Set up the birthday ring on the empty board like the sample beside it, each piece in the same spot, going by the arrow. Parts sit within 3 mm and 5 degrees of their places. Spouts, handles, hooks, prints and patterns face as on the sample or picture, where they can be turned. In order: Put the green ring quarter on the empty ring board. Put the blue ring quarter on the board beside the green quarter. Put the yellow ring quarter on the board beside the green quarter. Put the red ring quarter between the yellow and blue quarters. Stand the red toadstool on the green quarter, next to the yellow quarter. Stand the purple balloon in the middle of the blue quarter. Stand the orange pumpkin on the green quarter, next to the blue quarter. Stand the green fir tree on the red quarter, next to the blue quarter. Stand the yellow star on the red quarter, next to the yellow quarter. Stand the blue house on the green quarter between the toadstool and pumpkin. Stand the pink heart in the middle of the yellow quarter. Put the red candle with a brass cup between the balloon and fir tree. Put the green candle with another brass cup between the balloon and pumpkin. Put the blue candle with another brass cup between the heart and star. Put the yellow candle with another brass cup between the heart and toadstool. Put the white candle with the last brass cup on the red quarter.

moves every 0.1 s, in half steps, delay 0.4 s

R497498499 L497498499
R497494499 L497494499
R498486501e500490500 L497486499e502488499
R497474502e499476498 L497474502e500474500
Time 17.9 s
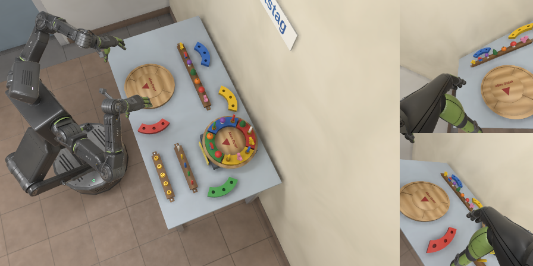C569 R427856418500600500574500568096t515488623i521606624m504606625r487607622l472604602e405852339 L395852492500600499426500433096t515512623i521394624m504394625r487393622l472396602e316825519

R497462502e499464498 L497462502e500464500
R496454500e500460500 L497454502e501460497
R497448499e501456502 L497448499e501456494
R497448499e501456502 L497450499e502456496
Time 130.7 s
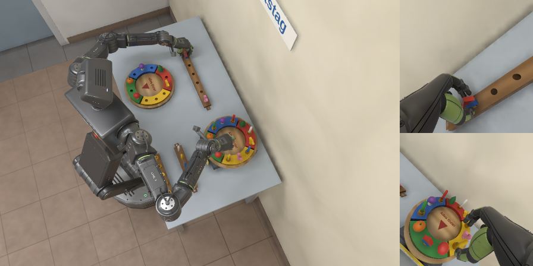C569 R531869376504600504583495555060t515509625i524584626m506584625r490540566l479539560e473810292 L483915537506600502407507463027t515474624i524432625m507432625r490460566l479461559e383858513

L494500499i500506500m500504500
Lt500496500i500506500m500504500
Lt500497500i500506500m500504500
Lt500496500i500506500m500504500
Lt500496500i500506500m500504500
Lt500498500i499503499m500504500
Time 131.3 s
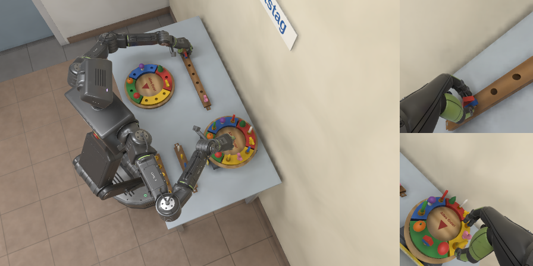C569 R531869376504600504583495555060t515509625i524584626m506584625r490540566l479539560e473810292 L483915536506600502407507463018t515470624i524437626m507436625r490460566l479461559e383858513

L498498501t500499500m499500500
Lt501493498i499504498m500502499
L497496499t502487496i499506498m500504498r500500497l500499498
L497490499t502484494i499508497m500506497l501500497
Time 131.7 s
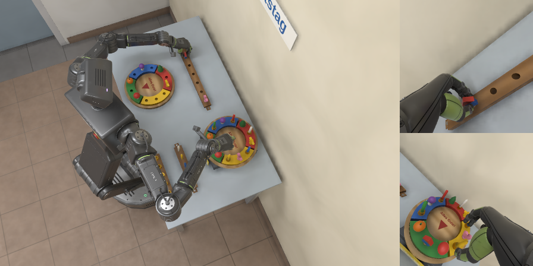C569 R531869376504600504583495555060t515509625i524584626m506584625r490540566l479539560e473810292 L483915536506600502407507463010t515467625i525443626m507440625r490460566l479461559e383858513

L498482501t502486495r500500497l501499497
L498474501i498509497m499506497r500500497l501499497
L497466499t501486496
L497460499r500500497l500500498
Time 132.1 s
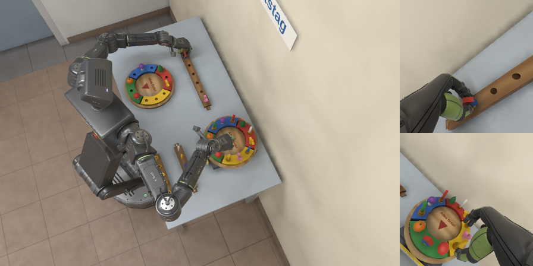C569 R531869376504600504583495555060t515509625i524584626m506584625r490540566l479539560e473810292 L483915536506600502407507463008t515466624i524444625m507441625r490460565l479461559e383858513

L497460499r500499497l500500498
L499466498
L497472499t502485495r500499497l500499498
L498476501
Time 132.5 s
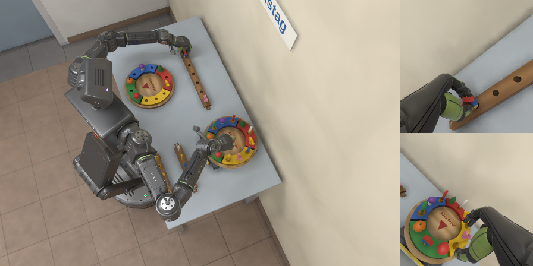C569 R531869376504600504583495555060t515509625i524584626m506584625r490540566l479539560e473810292 L483910537506600502407507463007t515465624i525444625m506442625r490460561l479460555e382856514

L497482502
L497490499r500499499l500499499e500488504
L497494499e502490503
hold
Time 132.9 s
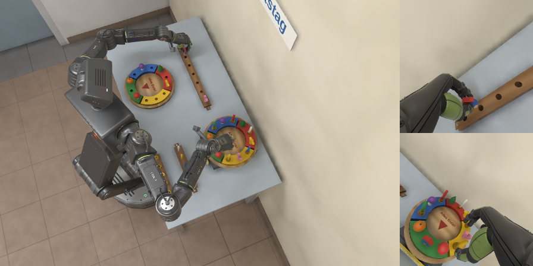C569 R531869376504600504583495555060t515509625i524584626m506584625r490540566l479539560e473810292 L483903536507600502407507463007t514466624i524445625m506442625r490459558l479460553e382853516

Lr499499499
hold
hold
B498498498
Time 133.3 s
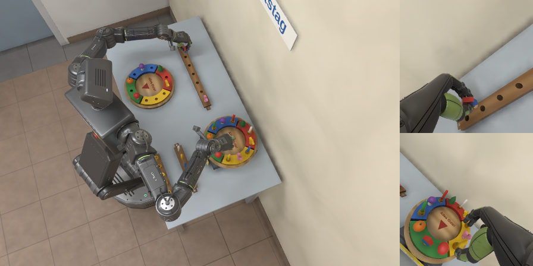C569 R531869376504600504583495555060t515509625i524584626m506584625r490540566l479539560e473810292 L483901536506600502407507463007t514465624i524445626m506442625r490458556l478458551e382851516

B491493491
B480485481
B470477470
L496490486503502501500 B462470462
B456466457
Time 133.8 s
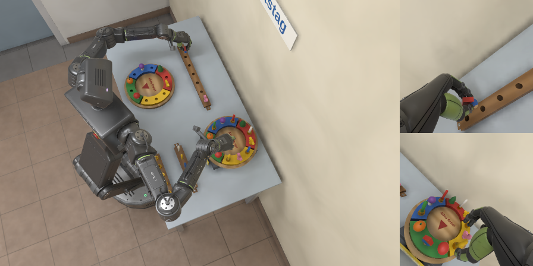C569 R531869375504600503583495555060t515509625i524584626m506584625r490540566l479539560e473810292 L483901536506600502407507463007t514465624i524445626m506442625r489458556l478458551e382851516

B451463453
B449462451
B450463451
B453466454
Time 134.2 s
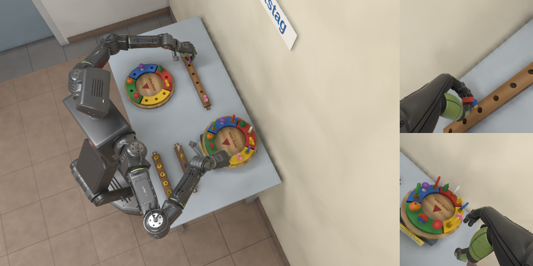C569 R525869350504600503588495548060t515509625i524584626m506584625r490540566l479539560e460809271 L491901514507600502404507472007t514465624i524445626m506442625r489458556l478458551e388851502

B457469458
B465474466
B474479474
B484487484
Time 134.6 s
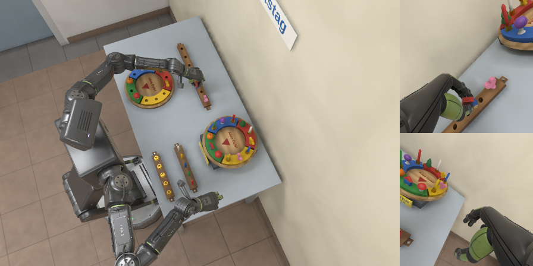C569 R512869303504600503594495534060t515509625i524584626m506584625r490540566l479539560e436810236 L502900471506600501401506486007t514465624i524445626m506442625r489458556l478458551e398851475

B494495493
hold
hold
Lt503485495r500499500
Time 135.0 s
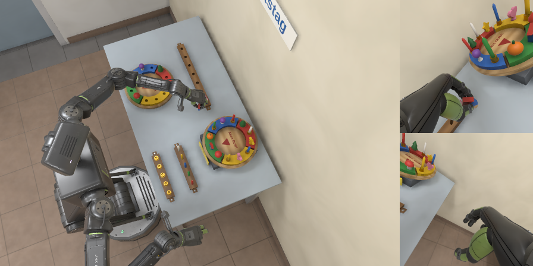C569 R496869272505600503597494524060t515509625i524584626m506584625r490540566l479539560e415810213 L504900439507600501400507497007t514465624i524445626m506442625r489458556l478458551e403851455

L497494495500500500500
L496492493
hold
hold
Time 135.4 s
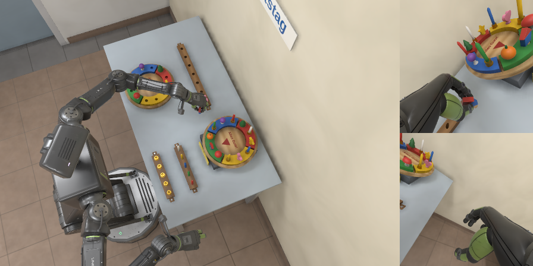C569 R495869270505600502597495523060t515509625i524584626m506584625r490540566l479539560e413810211 L505901438506600500400506498007t514465624i524445626m506442625r489458556l478458551e403851453

hold
L490498506
L479496508500498500500
L469494510500496500500
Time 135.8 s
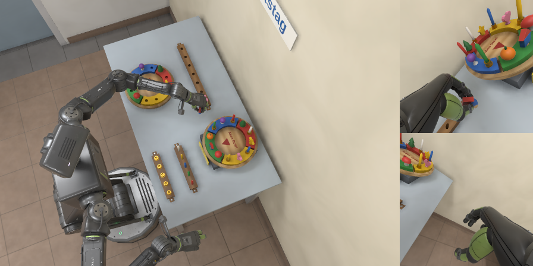C569 R495869269505600502597495523060t515509625i524584626m506584625r490540566l479539560e412810211 L505900437506600500400506498007t515465624i524445626m506442625r490457556l478458551e403851453

L461492513500496500500
L451492519500494500500
L436492526500492500500
L414490532500490500500
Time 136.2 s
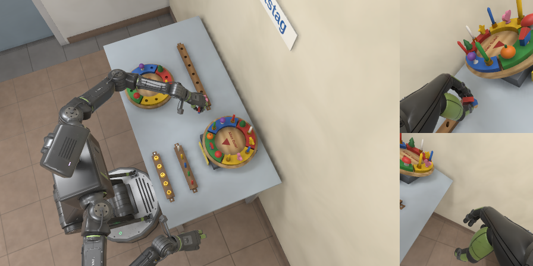C569 R495869269505600502597495523060t515509625i524584626m506584625r490540566l479539560e412810211 L503901438506600500400506497007t515465624i524445626m506442625r490457556l478458551e401851454

L395486539498488501500
L385484543498488501500
L382484545498488501500
R497498499 L379486544500486500500
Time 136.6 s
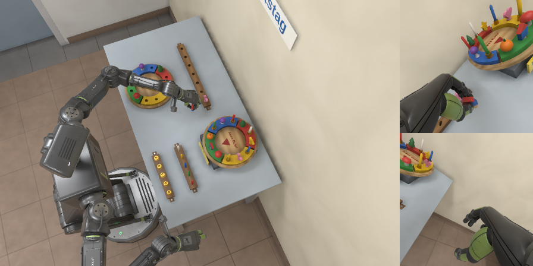C569 R495869269505600502597495523060t515509625i524584626m506584625r490540566l479539560e412810211 L493899441506600501400506493007t515465624i524445626m506442625r490457556l478458551e392851459

L383486542500486500500
L381486543498486501500
L382484545498486501500
L382486545498488501500
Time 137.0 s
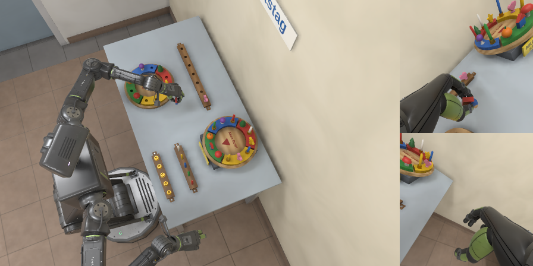C569 R495869269505600502597495523060t515509625i524584626m506584625r490540566l479539560e412810211 L470896451506600501402507484007t515465624i524445626m506442625r490457556l478458551e368845467

L381490543498488501500
L384498544500486500500
L387506542500486500500e426428456
L403518537499488503500
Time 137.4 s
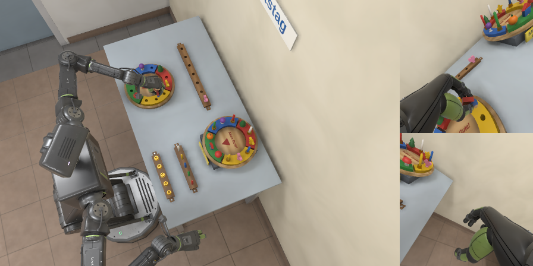C569 R495869269505600502597495523060t515509625i524584626m506584625r490540566l479539560e412810211 L444893461507600502404507473007t515465624i524445626m506442625r490457556l478458551e344832467

L420528531499490503500
L447536521
L470538512500496500500
L487536506
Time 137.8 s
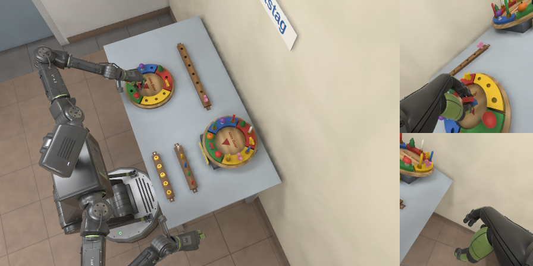C569 R494869269505600502597495523060t515509625i524584626m506584625r490540566l479539560e412810211 L419893470507600503407507464007t515465624i524445626m506442625r490457556l478458551e325813460

L495532503
L498524501
L501516502
L503508501
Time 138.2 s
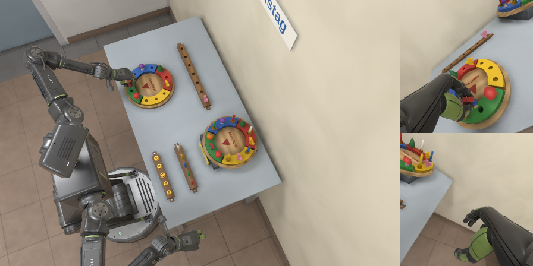C569 R494869269505600502597495523060t515509625i524584626m506584625r490540566l479539560e412810211 L406900475506600503409507459007t515465624i524445626m506442625r490457556l478458551e320810456

L502502499
hold
hold
hold
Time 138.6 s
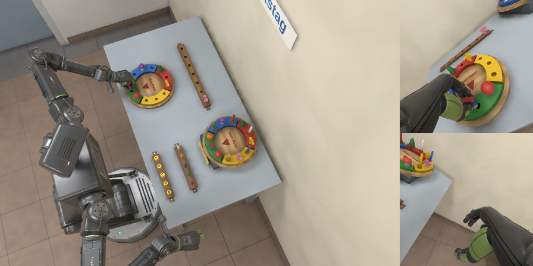C569 R494869269505600502597495523060t515509625i524584626m506584625r490540566l479539560e412810211 L405906476506600503409507459007t515465624i524445626m506442625r490457556l478458551e321813457

hold
L502500499
L503500498
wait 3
L500500500500494500500
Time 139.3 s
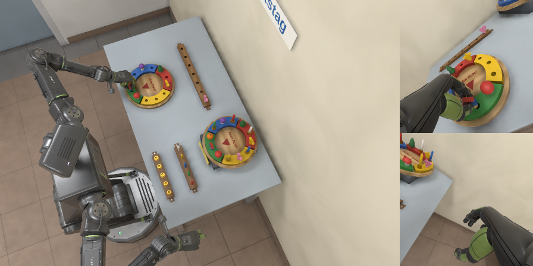C569 R494869269505600502597495523060t515509625i524584626m506584625r490540566l479539560e412810211 L406906476506600503409506459007t515465624i524445626m506442625r490457556l478458551e321814457

L500502500501486502500
L500506500501484502500
L501508502
L500510500
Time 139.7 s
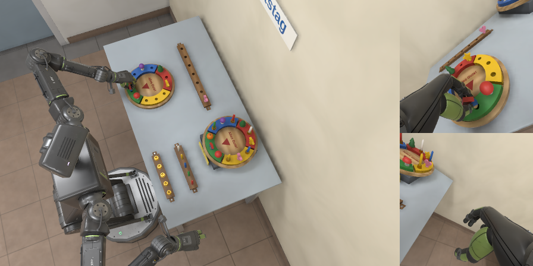C569 R494869269505600502597495523060t515509625i524584626m506584625r490540566l479539560e412810211 L406907476506600503409507458007t515465624i524445626m506442625r490457556l478458551e321814457

L500510500
L502510499
L500510500
L500510500
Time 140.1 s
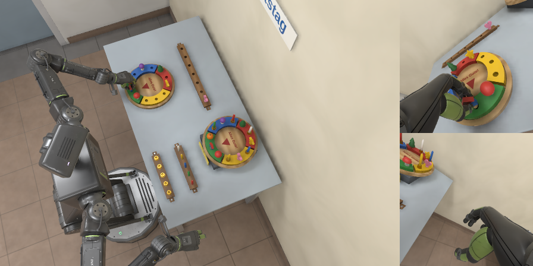C569 R494869269505600502597495523060t515509625i524584626m506584625r490540566l479539560e412810211 L406908476505600504413506451007t515465624i524445626m506442625r490457556l478458551e321816458

L501508502
L500506500
hold
hold
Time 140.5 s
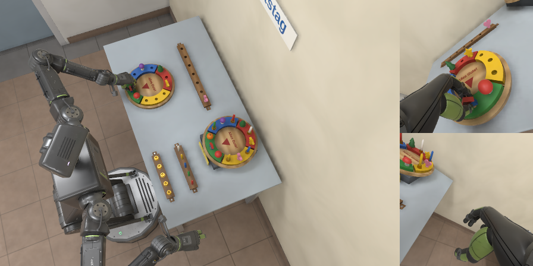C569 R494869269505600502597495523060t515509625i524584626m506584625r490540566l479539560e412810211 L406911476505600504413506451007t515465624i524445626m506442625r490457556l478458551e322818458

hold
Lt501492498i499504499m500503499
L501498502t500501500i500501500m500501500
L501494502t500502500i500498500m500498500
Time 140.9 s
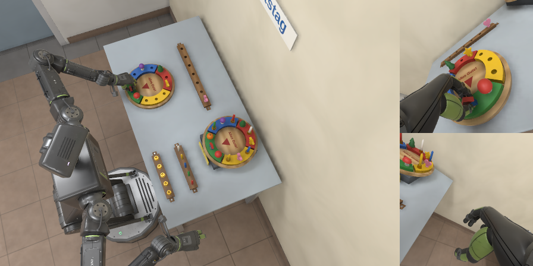C569 R494869269505600502597495523060t515509625i524584626m506584625r490540566l479539560e412810211 L406912476505600504413506451007t515465624i524445626m506442625r490457556l478458551e322818459

L500492500t500504500i500496500m500496500
L500486500t500508500i501488500m500490500r500501502l500501501
L500478500i499489500r500500504l500500503
L500470500t501504500i499493500m500496501r500501504l500501504
L502462499r501503504
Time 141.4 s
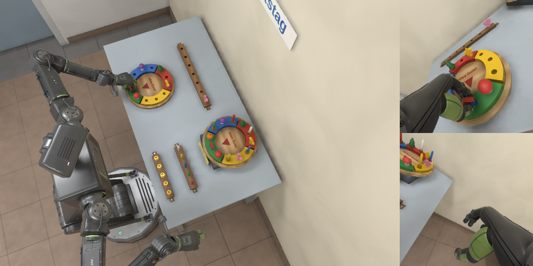C569 R494869269505600502597495523060t515509625i524584626m506584625r490540566l479539560e412810211 L406911476505600504413506451010t514468625i525444626m506441625r490457556l478458551e322818459

L502448499m500501500r500503504l501502505
L510436501r500501504l501502503
L540430496500502500500r500499504l501501503
L572430491r500500502
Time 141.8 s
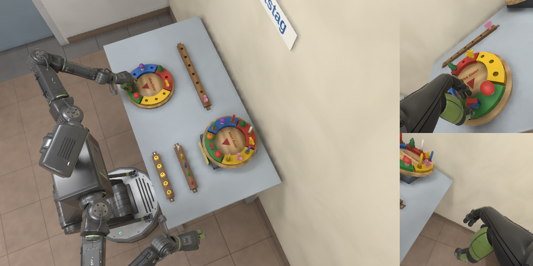C569 R494869269505600502597495523060t515509625i524584626m506584625r490540566l479539560e412810211 L406907476505600504413506451027t514475625i524433626m506432625r490457559l478459554e321816457

L600448487500504500500r500500502l500500501
L618470486500504500500l500500501
L624486487500504500500
L624494487500504500500
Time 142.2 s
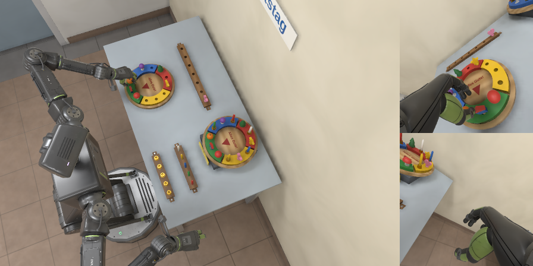C569 R494869269505600502597495523060t515509625i524584626m506584625r490540566l479539560e412810211 L410894476505600504413506451026t515474624i524433626m506433625r490460564l479461558e319811456

L624500487502504499500e612570529
L626502483501504497500
L626500483501506497500
L622504484
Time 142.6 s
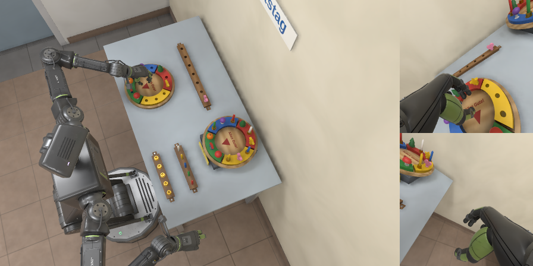C569 R494869269505600502597495523060t515509625i524584626m506584625r490540566l479539560e412810211 L433886472505600503411506454026t515474624i524433626m506433625r490460566l478461559e334823465

L623504485502504499500
L624506484502504499500
L623508485502504499500
L618516486502504499500e617512458
